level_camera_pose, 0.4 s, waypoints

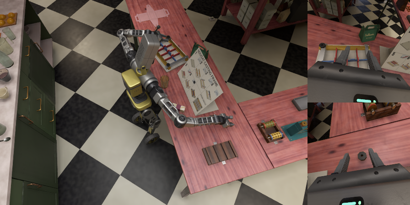R 589 1524 668, 76 62 21, 27 0 -96, 58. L 72 1334 1450, 80 54 26, 30 0 -95, 52. Base. Camera 2547, -3 87 49, 100 3 0
R647881417576562521527500404058 L518834612580554526530500405052 B500500500

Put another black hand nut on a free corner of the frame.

R653896418577561519524500403058
